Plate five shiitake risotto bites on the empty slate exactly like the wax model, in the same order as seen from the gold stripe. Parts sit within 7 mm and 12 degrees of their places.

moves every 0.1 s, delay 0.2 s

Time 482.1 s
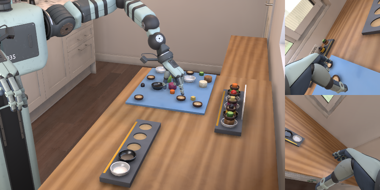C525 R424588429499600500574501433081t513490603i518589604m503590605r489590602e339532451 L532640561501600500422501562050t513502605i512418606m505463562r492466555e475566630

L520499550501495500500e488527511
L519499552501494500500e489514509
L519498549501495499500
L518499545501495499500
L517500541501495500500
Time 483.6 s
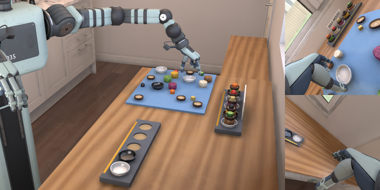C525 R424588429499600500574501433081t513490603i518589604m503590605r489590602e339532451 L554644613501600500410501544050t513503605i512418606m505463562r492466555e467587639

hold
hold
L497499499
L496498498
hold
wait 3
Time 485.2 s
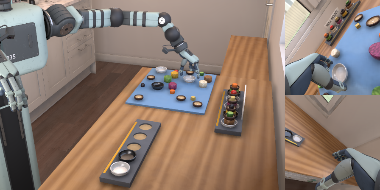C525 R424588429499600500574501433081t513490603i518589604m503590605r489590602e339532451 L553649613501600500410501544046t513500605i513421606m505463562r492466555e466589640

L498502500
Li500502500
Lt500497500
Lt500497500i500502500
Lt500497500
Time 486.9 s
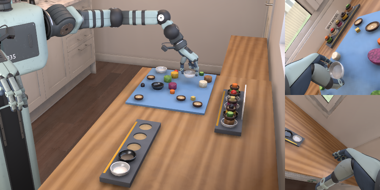C525 R424588429499600500574501433081t513490603i518589604m503590605r489590602e339532451 L551643609501600500410501544033t512490604i512427605m505463559r492466552e466589641

L477497453500502500500
L477498453500503500500i501507500m500500498r500499498
L478499453
L478499452500502501500
L477499453500503501500
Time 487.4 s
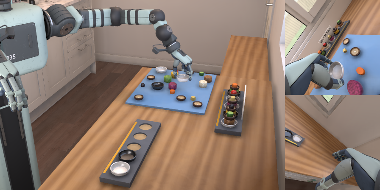C525 R424588429499600500574501433081t513490603i518589604m503590605r489590602e339532451 L541639585501600500412501548033t512490604i512427605m505463555r492466550e467587640

L477499453
L478499453499502500500
L478499453499502500500
L477499454499502500500
L477499453500503500500
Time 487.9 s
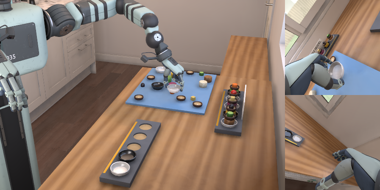C525 R424588429499600500574501433081t513490603i518589604m503590605r489590602e339531451 L531639561501600501414500551033t512490604i513427605m505463555r492465549e476570629

L478499453500503500500
L478499453499502500500
L478499454499502500500
L478499453500502500500
L478499453500502500500
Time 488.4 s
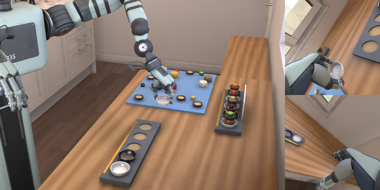C525 R424588429499600500574501433081t513490603i518589604m503590605r489590602e339531451 L518640533501600500417501555033t512490604i513427605m505463555r492465549e484556605

L478499454500502500500
L479499454500503500500
L479500454
L479500454499502500500t501493500i500506500r500499499
L480502457499502500500e490507459
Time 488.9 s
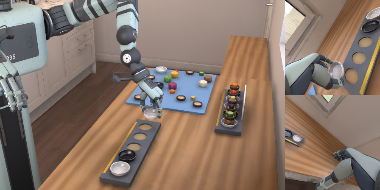C525 R424588429499600500574501433081t513490603i518589604m503590605r489590602e339531451 L507640506501600500419500559033t512490604i513427605m505463555r492465549e484551577

L482503462500503500500e490510463
L485505469
L488506475499502499500
L491508483499502499500
L494507489
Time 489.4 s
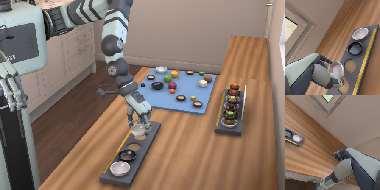C525 R424588429499600500574501433081t513490603i518589604m503590605r489590602e339532451 L497641484500600500421500562033t513490605i513427605m505463555r492464548e479554556

L497505494
L498504497
hold
hold
hold
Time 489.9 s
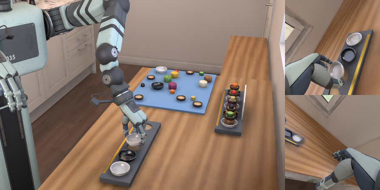C525 R424588429499600500574501433081t513490603i518589604m503590605r489590602e339532451 L494645477501600500423501563033t513490605i513427605m505463555r492464548e477557549

hold
hold
L501499503
hold
L501500502
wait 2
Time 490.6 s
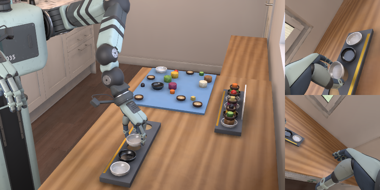C525 R424588429499600501574501433081t513490603i518589604m503590605r489590602e339532451 L495645477501600500423501563033t513490605i513427605m505463555r492464548e477557549

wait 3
L498503502
L496507503
L496509503
L498508502
L500506501
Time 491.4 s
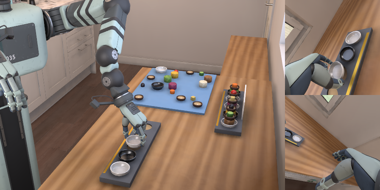C525 R424588429499600501574501433081t513490603i518589604m503590605r489590602e339532451 L494647478501600500423501563033t513490605i513427605m505463555r492464548e477558549

L500503501
hold
hold
Lt500497500i500503500
L500498501t500501500i500501500
Li500499500
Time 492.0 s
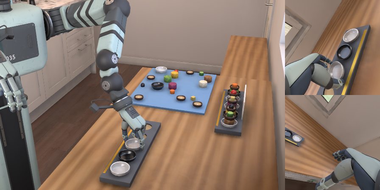C525 R424588429499600501574501433081t513490603i518589604m503590605r489590602e339532451 L494650478501600500423501563033t513490605i513427605m505463555r492464548e477560548

Lt500501500
Li500499500
Lt500501500i500499500
L500494502t500505500i500495500
L500488503t500510500i500492500m500500504r500501504
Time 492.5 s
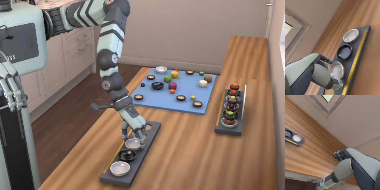C525 R424588429499600501574501433081t513490603i518589604m503590605r489590602e339532451 L494650478501600500423501563035t513492605i512425605m505463555r492464548e477560548

L501482509500499500500i500494500m500500505
L502480518500498500500t500503500i500501500m500500505r500501505
L505485532500496500500t500503500i500499500m500500504r500501504
L508492545500495501500i500499500r500501503e513492535
L510496553500495501500i500499500m500500502e514495540
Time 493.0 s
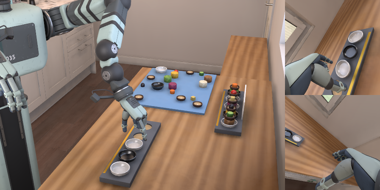C525 R424588429499600501574501433081t513490603i518589604m503590605r489590602e339532451 L495642483501600499421501562047t513501605i512420605m505463560r492465552e478555553

L510498555500494500500r500500501e512496543
L509499554500494500500e510499544
L509499554501495500500
L509499554501495500500
L509499553500494500500
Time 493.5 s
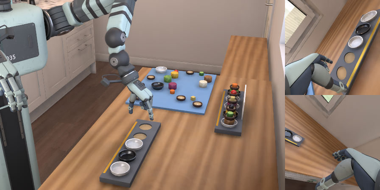C525 R424588429499600501574501433081t513490603i518589604m503590605r489590602e339532451 L500641512501600499415501553050t512503605i512419605m505463562r492466555e484551575

L510499554500494500500
L509499554500494500500
L509499554501494500500e490521561
L509499554501494500500
L509499552500495500500
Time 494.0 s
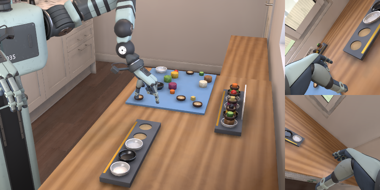C525 R424588429499600501574501433081t513490603i518589604m503590605r489590602e339532451 L505641538501600499410501544050t513503605i512419605m505463562r492466555e483554605

L509499549500495499500
L508500547500495500500
L508500547501495500500e467569532
L508500550501494500500e464549525
L509500555501494500500e461530523
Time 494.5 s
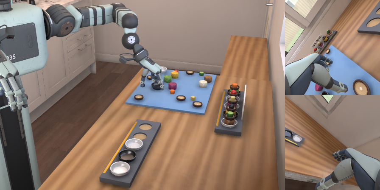C525 R424588429499600500574501433081t513490603i518589604m503590605r489590602e339532451 L510641568501600499406501535050t513503605i512419605m505463562r492466555e470583637

L509499555501494500500e463516521
L509499555501494499500e466505518
L509499554501494499500e469499516
L509499553501494500500e473491515
L509499553500494500500e476490512
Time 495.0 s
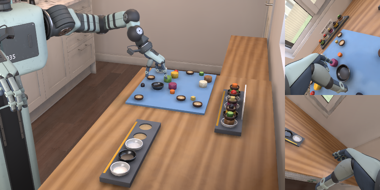C525 R424588429499600500574501433081t513490603i518589604m503590605r489590602e339532451 L515641597501600500403501525050t513503605i512419605m505463562r492466555e449600650

L509499553500494499500
L509500551500494499500
L508501547500494500500
L507503540501494500500
L505504533501494499500
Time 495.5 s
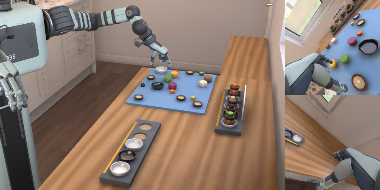C525 R424588429499600500574501433081t513490603i518589604m503590605r489590602e339532451 L520641626501600500401501514050t513503605i512419605m505463562r492466555e436598655

L503505525500495499500
L502505518500496500500
L501505512
L500504507
L499502503
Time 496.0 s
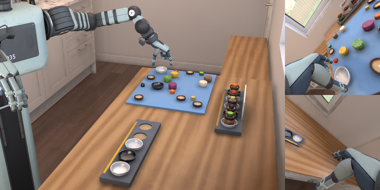C525 R424588429499600500574501433081t513490603i518589604m503590605r489590602e339532451 L523644641500600500400500505050t513503605i512419605m505463562r492466555e433598656

hold
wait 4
L498499498
hold
hold
hold
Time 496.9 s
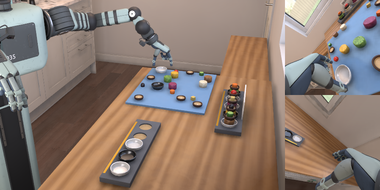C525 R424588429499600500574501433081t513490603i518589604m503590605r489590602e339532451 L523645642500600500400500505050t513503605i512419605m505463562r492466555e433598656

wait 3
L496504500t500497500i500503500
L494509499i500503501
L495511499t500493501i500507501m500500497r500500498
L497510500t500499500i500502500m500501500r500500501e497508498
L499507501t500497499m500500501r500500501
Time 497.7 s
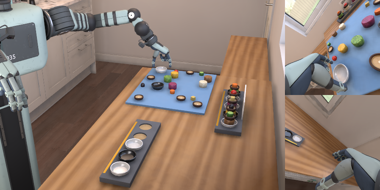C525 R424588429499600500574501433081t513490603i518589604m503590605r489590602e339532451 L522648641500600500400500505046t513501605i512421606m505463562r492466555e432599656

L499504500t500499499i500500499
Lt500498499i500502499
Lt500496500i500503500
Lt500495500i500505500
Lt500495500i500505500
